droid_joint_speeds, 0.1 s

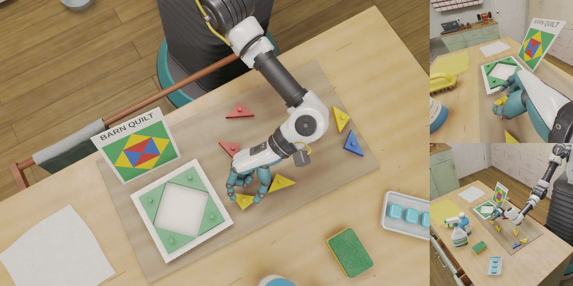R joints 36 4 47 -53 -89 157, 548 -435 946, 46 -54 -71, -76 -65 0, 22, tips 15 21 125, 15 72 125, 7 43 74, -10 40 66, -21 39 60. Torso joints 448. Base. Camera 585 -558 1850, -19 17 -97, 68 74 0

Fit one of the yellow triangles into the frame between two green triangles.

[0.03, 0.00, -0.24, -0.01, 0.12, 0.17, 0.85, -0.001, 0.030, 0.000, 0.000, -0.024, 0.000, 0.000, 0.000, 0.000, 0.000, 0.000, 0.000, 0.000, 0.000, 0.000, 0.000, 0.000, 0.000, 0.00]
